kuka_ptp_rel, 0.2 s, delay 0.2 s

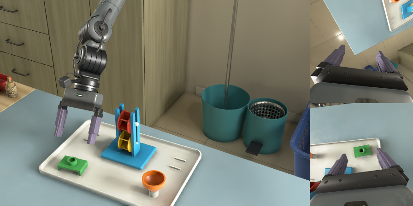R joints 1 43 -25 71 -19 -14 -135, 488 -422 91, 60 10 -79, 16 -99 -1, 88. L joints -6 4 -15 118 49 -111 116, 373 174 280, 5 -26 -97, -56 -80 18, 94. Torso joints 703. Camera 1169 204 786, -73 -41 -55, -49 87 0

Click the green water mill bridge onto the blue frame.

R: PTP_REL {A1 1.34, A2 -0.91, A3 -0.94, A4 -2.28, A5 0.18, A6 0.62, A7 -1.14}
